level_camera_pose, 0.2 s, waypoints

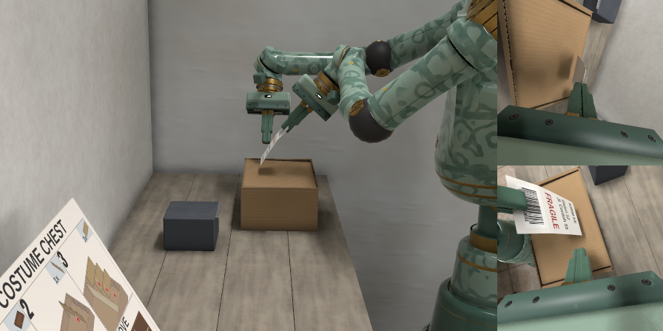R 47 395 1753, -6 86 -51, -99 0 12, 0. L 96 345 1668, -67 74 4, -74 -68 2, 0. Base. Camera 1345, 0 26 97, 100 0 0
R512599688494586449401500512000 L524586667433574504426432502000 B500500500

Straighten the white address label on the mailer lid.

R512599688493586449401500513000 L523589666433574504426432502000
